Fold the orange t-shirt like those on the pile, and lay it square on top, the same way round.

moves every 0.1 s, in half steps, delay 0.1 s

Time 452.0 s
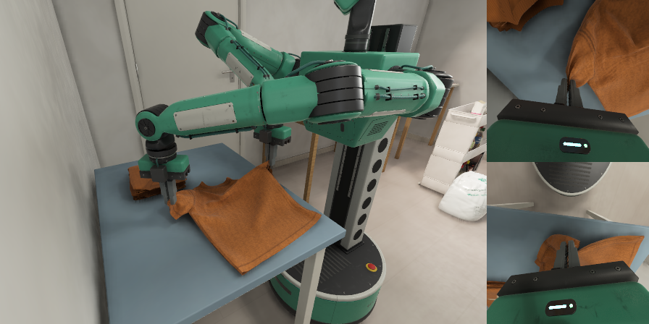C526 R522593430500600500576500435004e473493495 L450598385500600500599500488005e541524366

R493488519502494501500 L478492509500518500500
R497492510500496500500
L499498502499504502500
hold
hold
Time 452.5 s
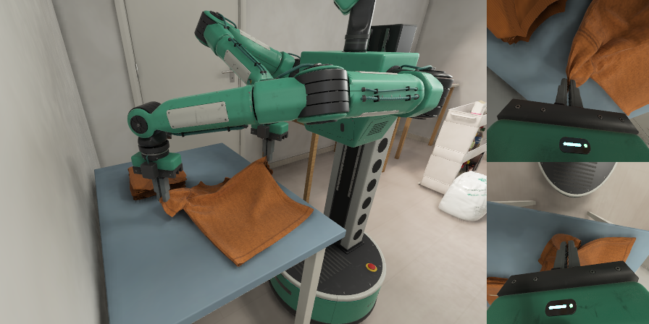C526 R520591433500600500579500438004e472492500 L446597386500600500597500477005e537526372

hold
hold
R509504487500508500500 L501502498500504500500
R519510471500516500500e514502460 L500506496501508498500
R525514459499522502500 L501510494501510498500
R525516454499524502500 L501512494500512500500
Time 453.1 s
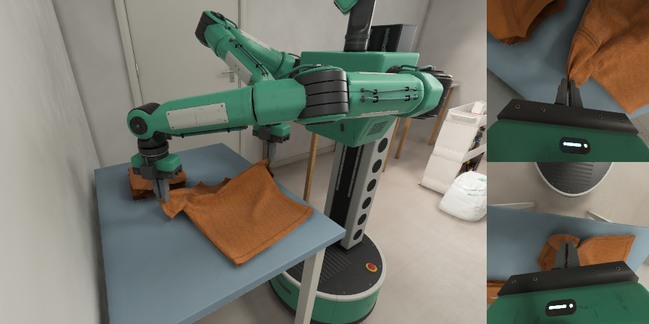C526 R522592430500600500575500434004e473492496 L445598386500600500597500474005e537527372

R523518458498524499500 L501512494499512502500
R522520464498524499500 L500514496500512500500
R518522473498524499500 L502516496500510500500
R515524479500522500500 L503516499500510500500
R513528484500520500500e510514471 L504518497500510500500
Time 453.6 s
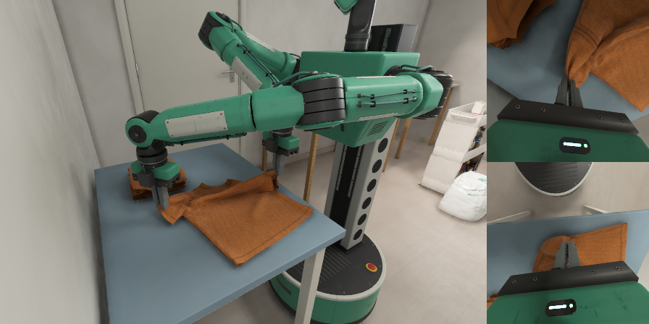C526 R528597420500600500558500419004e478495483 L445602384500600500594500465005e536530373

R512532486500520500500e513514471 L503520499500508500500
R508532488500520500500 L503520499500506500500
R508530488498518499500 L503518499500506500500
R507526490497514501500 L503516499500506500500
R507522495499512502500 L502514501499506502500
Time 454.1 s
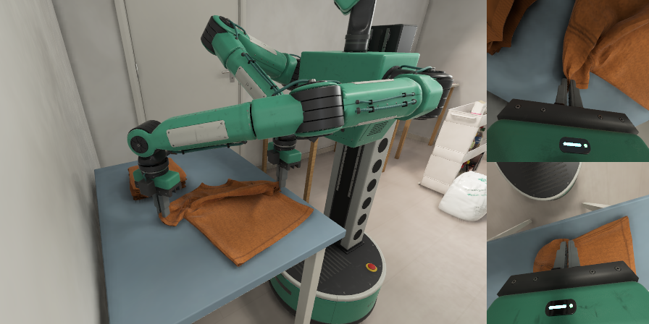C526 R530606416500600500542500409004e481499476 L445608383501600500591499458005e536533373

L502506501
R503502499
hold
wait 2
R502500501500500500510 L502498501500500500510
L502498501500500500509
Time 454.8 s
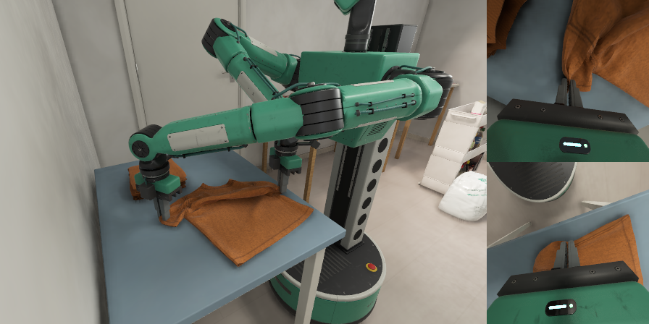C526 R531609415499600500537500407004e482500473 L445610383500600500590500456005e536535373

hold
L504498502
R501498503500500500515 L504498502500500500514
hold
hold
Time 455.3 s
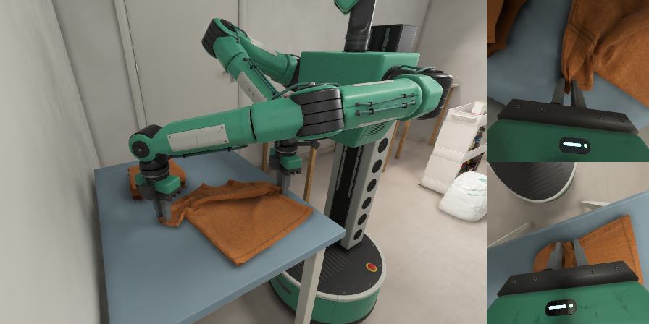C526 R531609415500600500537500407029e482500473 L445610383500600500590500456017e536535373

R502498501
hold
R502490501500498500500 L502488501500498500500
R502478501500494500503 L503476499500496500503
R503464499500486500500 L503462499500492500500
R504454500501478498500 L505450498500488500500
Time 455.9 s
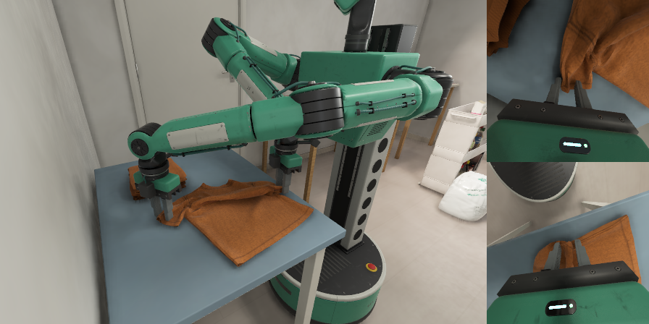C526 R531607415500600500539500408029e482499474 L445608383500600500590500457030e536533372

R504456502501474498500 L506452496500484500500
R503466499500472500500e497490510 L504460496500484500500
R505480498500472500500 L507478495500484500500
R506490496500474500500 L513490491500484500503
R506498492500472500500 L520498488500482500500
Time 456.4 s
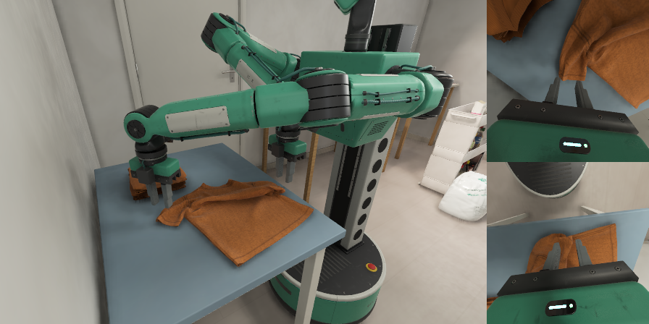C526 R532598414501600500560500420032e481496477 L446598382500600500595500469031e538527370

R508500488500470500503 L524498483500480500500
R511500488499468502500 L533498479500480500500e522488471
R513498487499468502500 L539498475500480500500
R514498485500466500500 L545498473500478500500
R513500482500464500500 L548498471500476500500
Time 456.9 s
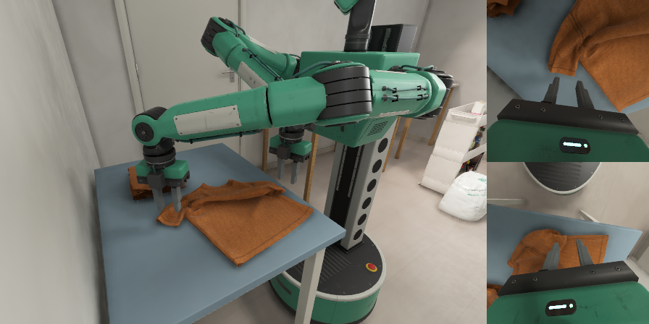C526 R534598411500600500580500440035e481499475 L453598377500600500599500487034e544524362

R514500480500464500500e507514481 L552498468500476500500
R516500481500464500500e510512480 L555498467500476500500
R517498479500462500500 L557498466500476500500
R517500479500462500500 L557500466501476498500
R515500479497462501500 L556498465501476498500
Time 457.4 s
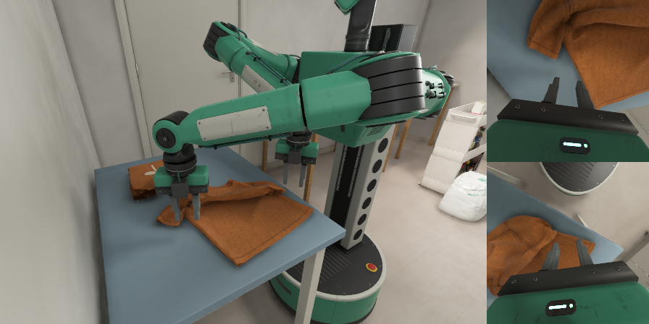C526 R538598406501600501595500470035e483503470 L467598367500600501600500509034e556520349

R514500480497462501500 L556498465498474499500
R514500480500462500500 L556498468498474499500e544484471
R514500480500462500500 L556500470500476500503
R513498482500464500500 L548498471500478500500
R513500484500464500500e510510485 L546500472501478498500
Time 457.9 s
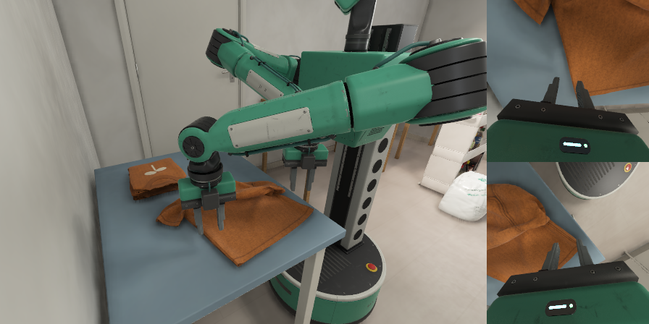C526 R542598399500600501600500506035e485508465 L481598358500600500595500532037e570516340

R512500486500466500500 L541498476500478500500
R509500487497466501503 L538498479498478499500
R509500491497468501500 L530500484498480499500
R505500494500468500500 L522502487500482500500
R504504496500470500500 L518504491500482500500
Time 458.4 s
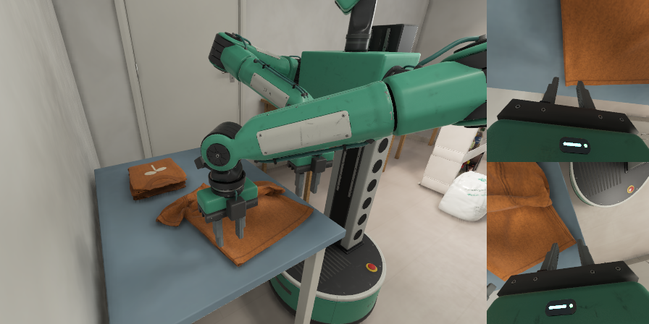C526 R545599395500600500593500537038e488510461 L492599351500600500586500551037e579514334

R505510498500470500500 L513506493500484500500
R504514500500470500500 L510512494500484500500
R503518499498470499500 L509518496500484500500
R501518498498474499500e500516496 L508520497498486499500
R500516500499478502500 L507518499498490499500
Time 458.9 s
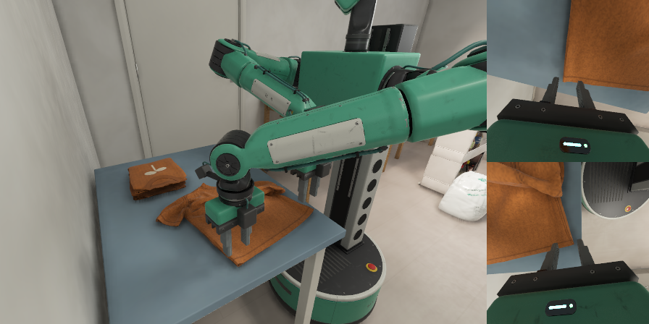C526 R546602394501600500578499562038e488515460 L495602348500600501577500564037e582516333

R502510501499486502500 L504510500500494500500
hold
hold
hold
hold
hold
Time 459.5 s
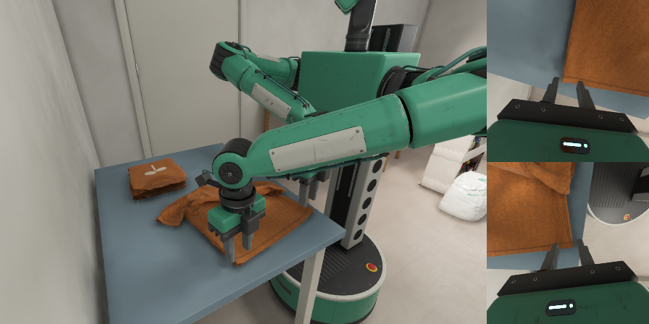C526 R546605393500600500571500570038e488516459 L496605347500600501574500567037e583517332

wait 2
R502506501 L498504504
R502514501500502500500 L497512505
R502518501500504500500 L496518507
R502520501 L496520507498502499500
R502518501500502500500 L497518505
R502514501500502500500 L496514504
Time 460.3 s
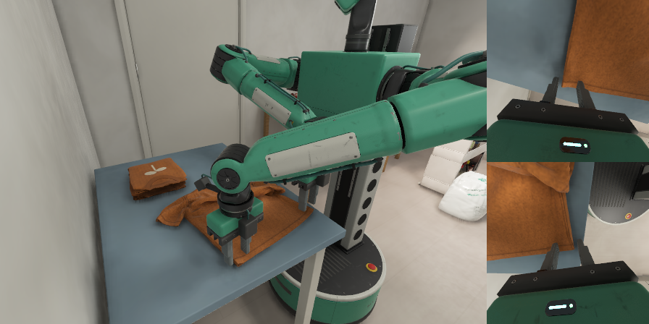C526 R546608393500600500573500569038e488519458 L495608348500600500574500567037e581519333

R502508501 L498506504
hold
L501498503
hold
hold
hold
